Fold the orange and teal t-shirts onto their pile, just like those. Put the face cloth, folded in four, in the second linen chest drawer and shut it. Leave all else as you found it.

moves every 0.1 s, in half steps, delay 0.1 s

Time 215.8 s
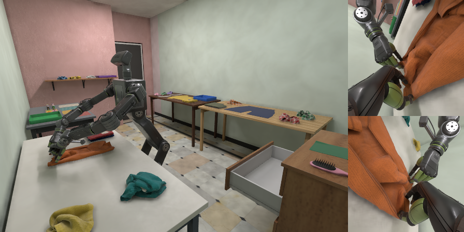C515 R289639520466589470556493417017t515524624i515570625m507543574r490540566l478539559e303575625 L306639497462589475566507425017t515476624i515430626m506457574r490460566l478461560e410570484

R472498478498500501500 L472500478
R472498478 L472498478498500501500
R473498480 L473498477
R474500482500500503500 L475498479498500501500
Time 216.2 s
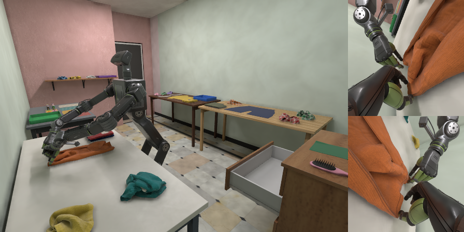C515 R282639515466589469556493417017t515524624i515570625m507543574r490540566l478539559e305575618 L300639492462589475566507425017t515476624i515430626m506457574r490460566l478461560e404572488

R475500483 L476500481
R477498485498500501500 L478498484498500501500
R478498484 L481498484
R481498487 L481498484498500501500
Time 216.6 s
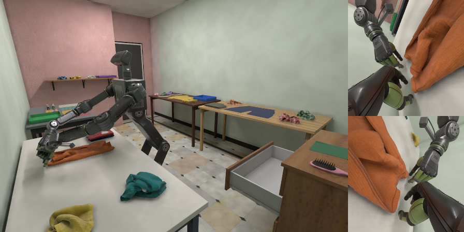C515 R276640511465588469556493417017t515524624i515570625m507543574r490540566l478539559e308576610 L294640488461589474566507425017t515476624i515430626m506457574r490460566l478461560e397573493

R483498487 L483498487
R488490497 L493490490
R498474507500500497500 L506474495502500499500
R502460516502500496500 L515460497505500496500
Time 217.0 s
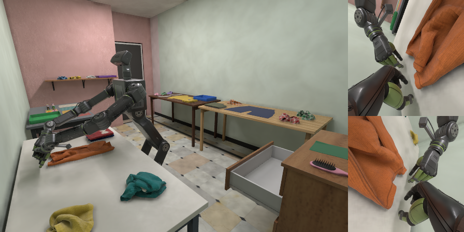C515 R272639508465588469556493417017t515524624i515570625m507543574r490540566l478539559e310574604 L291639485461588474566507425017t515476624i515430626m506457574r490460566l478461560e392573497

R504450519502498493500 L520452500506502495500
R504446522502498493500 L523448498506502495500
R504448522502500493500e474474526 L523448498506500495500e520472470
R504452519502500493500 L520450497506500495500e514472475
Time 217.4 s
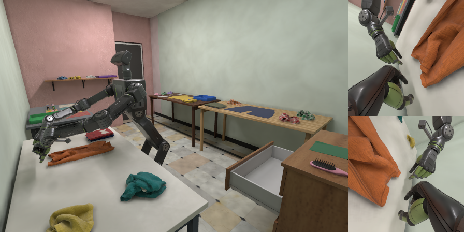C515 R273630512469590470556492418017t515524624i515570625m507543574r490540566l478539559e305571610 L294630484463590478565508425017t515476624i515430626m506457574r490460566l478461560e396569491

R503456518502498493500 L517456500505502496500e510478483
R504468512501498494500 L513468501503502498500e504486492
R502484506500500497500 Le499494498
hold
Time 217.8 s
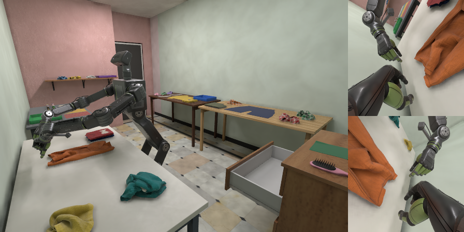C515 R273622515473592471557491418017t515524624i515570625m507543574r490540566l478539559e301566615 L298622484466592482565509425017t515476624i515430626m506457574r490460566l478461560e400564486

R502498503
hold
hold
R512494513502500499500 L517492510502500499500
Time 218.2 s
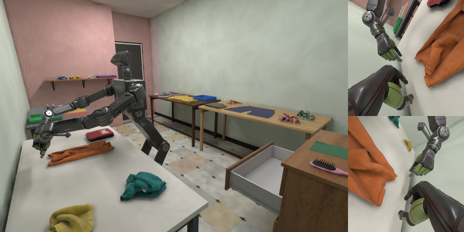C515 R273621515474592471556491418017t515524624i515570625m507543574r490540566l478539559e301566615 L298622483466592482565509424017t515476624i515430626m506457574r490460566l478461560e400563486

R523490525502500496500 L530488518505500496500
R532486534504500495500 L541486522505500496500
R537484537505500494500 L546486526505500494500
R540484540504500492500 L552484527505500494500
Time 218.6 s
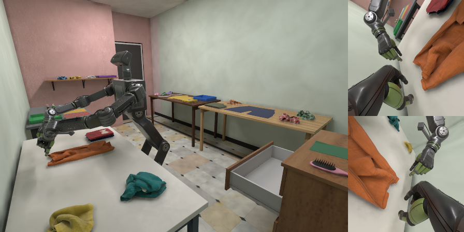C515 R278620521476593473556491418017t515524624i515570625m507543574r490540566l478539559e299566621 L304620487468593484565510425017t515476624i515430626m506457574r490460566l478461560e406563483

R542484544504500492500 L553482528505500494500e539484479
R543484548506500491500 L554482530507500492500e540482480
R544482547506500491500 L555480531507500492500e540484483
R544484547506500491500 L558482532507500492500e541486485
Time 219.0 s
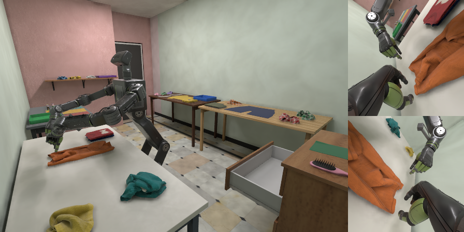C515 R286617529481595476556490417017t515524624i515570625m507543574r490540566l478539559e297564632 L314617492472595488566510425017t515476624i515430626m506457574r490460566l478461560e415559478

R544482547506500491500 L557482530507500492500
R544482547506500491500 L557484530507500492500
R543482545504498492500 L554484530507500492500
R540484540504498492500e498486534 L550484528507502492500
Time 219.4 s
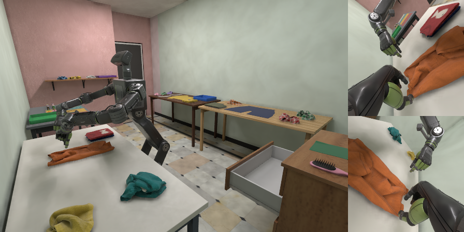C515 R297613540488597481555490417017t515524624i515570625m507543574r490540566l478539559e296562642 L328613500478597493566510426017t515476624i515430626m506457574r490460566l478461560e425556475

R536486538505500494500 L546484526505502494500
R532488534505500494500 L541486522505500494500
R527488530504500495500 L533490518
R517492517 L520494510503500498500
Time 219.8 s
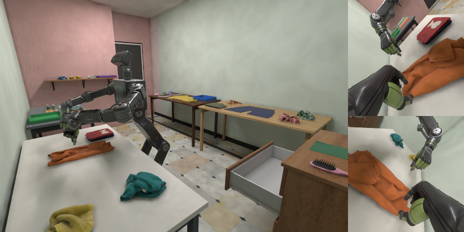C515 R304610548493598484555490417017t515524624i515570625m507543574r490540566l478539559e296560649 L337610505482598497567510426017t515476624i515430626m506457574r490460566l478461560e432554473

L509496506
hold
hold
hold
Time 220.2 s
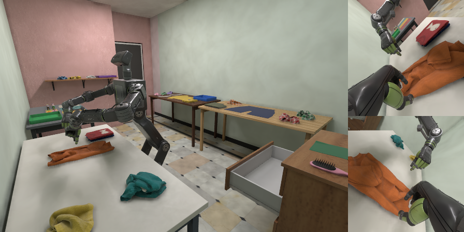C515 R305610549493599484555490417017t515524624i515570625m507543574r490540566l478539559e296559651 L339610506483599498567510426017t515476624i515430626m506457574r490460566l478461560e434554473

L501498502
R493500500 L496500495
R479502498498502501500 L490504483498498501500
R466506495497502502500 L484508472498498504500e488500501
R460510492497502502500 L482508466498498504500
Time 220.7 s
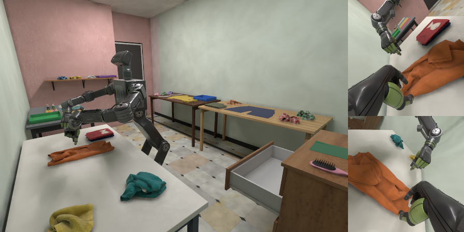C515 R303610549493598484554490416017t515524624i515570625m507543574r490540566l478539559e296559651 L338610504483598498567510426017t515476624i515430626m506457574r490460566l478461560e434555473

R457510492497504502500 L479508461498496504500
R451510491496504505500 L477510458496496505500
R447510492496504505500 L477512455496496505500
R447512492495504504500 L477512455496496505500
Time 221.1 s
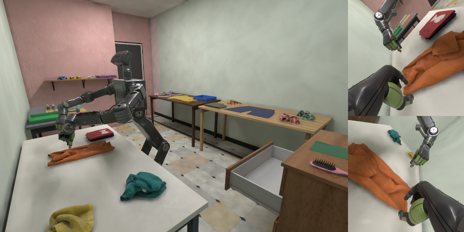C515 R293613547490598482552489416017t515524624i515570625m507543574r490540566l478539559e297561648 L333613495480598496568511428017t515476624i515430626m506457574r490460566l478461560e431556474

R447512492495504504500 L476512453496496505500
R447510492496504505500 L476512453496496505500
R450510492496504505500 L475510456496498505500
R452510493495504504500 L478510459496498505500
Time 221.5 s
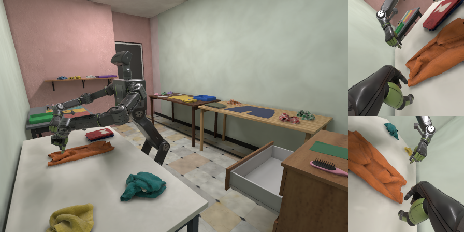C515 R281616545487597479550488414017t515524624i515570625m507543574r490540566l478539559e297563645 L327616485477597493570512430017t515476624i515430626m506457574r490460566l478461560e427559475

R458508493 L481508464498496504500
R464506494498502504500 L485508469498496504500
R474504494498502504500e499498481 L489504478
L496500491
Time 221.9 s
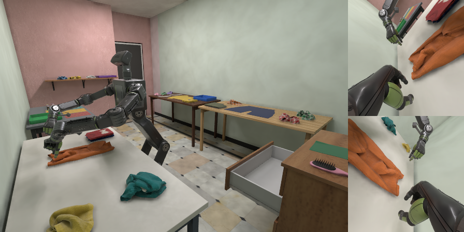C515 R271618543485596477549487414017t515524624i515570625m507543574r490540566l478539559e297565640 L322619476474596491571513431017t515476624i515430626m506457574r490460566l478461560e423561477

L500496500498500501500
L501496502
hold
R502498499499504498500 L500498503t500496500i500505500e493494500
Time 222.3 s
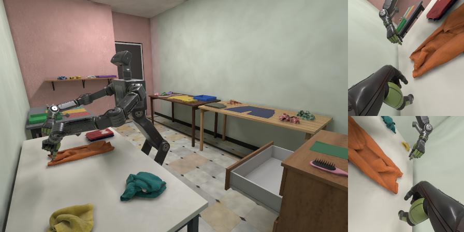C515 R270619542484596477548487413017t515524624i515570625m507543574r490540566l478539559e297564639 L322619475473596490571513431017t515476624i515430626m506457574r490460566l478461560e422561477

R504498495500510493500 L493498508
R507498490502516489500 L488498511497502500500t500496500i500506500
R506500488502518489500 L488502514t500496500i500506500
R508498487501520487500 L485500513498502501500i500504500
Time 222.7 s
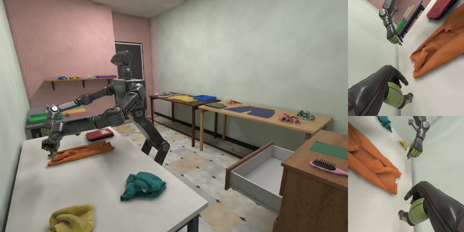C515 R270619541487597478542485410017t515524624i515570625m507543574r490540566l478539559e297564639 L320619476473596490571512430011t515472624i516435626m506457574r490460566l478461560e420561477

R506500488502520486500 L485500513497504502500t500497500
R506500488502522486500 L485502513i500504499
R508502487503524483500 L486502515497502500500t500492498i501509497m500500498r500500498l500500498
R509502486503524483500 L486502515497502500500t500499500i500499500m500500501r500501500l501500500
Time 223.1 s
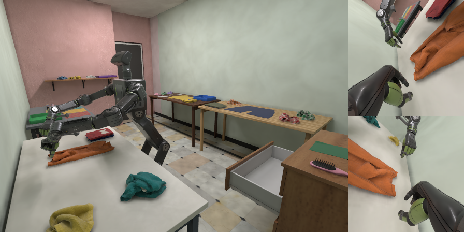C515 R272620538494598481526483405017t515524624i515570625m507543574r490540566l478539559e297564637 L316620479472595489569512429005t515469624i516440626m506457574r490460566l478461560e417561478

R508504487503524483500 L483502515497504502500m500500501
R508504487501526482500 L482504516497504502500i499495501m500500501r500500501l500500501
R507504485501528482500 L483506515497502500500
R509506486501528482500 L486506515497502500500
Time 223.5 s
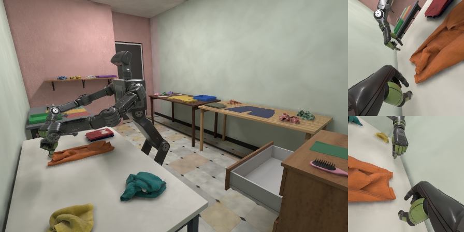C515 R273621535504599483505483402017t515524624i515570625m507543574r490540566l478539559e297565635 L313621481471595487567510427004t515467624i516440625m506456575r490460566l479461560e413562480

R508506487501528482500e498496487 L486506515496504501500
R508508487503530480500 L486508515
R508508487503530480500 L486508515497504502500
R511510487502530479500 L488508511
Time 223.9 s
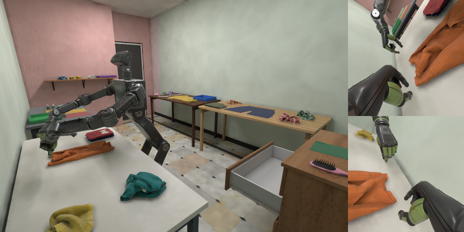C515 R275623532515598483482486403017t515524624i515570625m507543574r490540566l478539559e297564633 L309623484471595486566509425004t515467624i516440625m506456575r490460566l478461560e409563481

R509510489502530479500 L489510513496504501500
R507510490502530479500 L489510513
R507510490503530480500 L491510511496504501500
R510510490503528480500 L491510511e483500510
